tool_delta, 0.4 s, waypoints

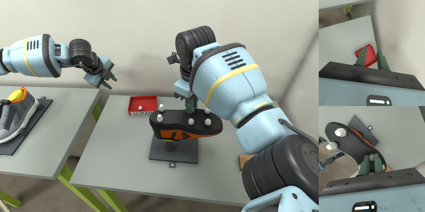R 62 425 396, 0 100 0, 64 0 77, 15. L -246 485 621, 16 91 39, 54 -41 73, 30. Base. Camera 638, -6 72 69, 100 9 0

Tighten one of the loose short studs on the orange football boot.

R500500500500500500515 L500500500500500501500 B500500500
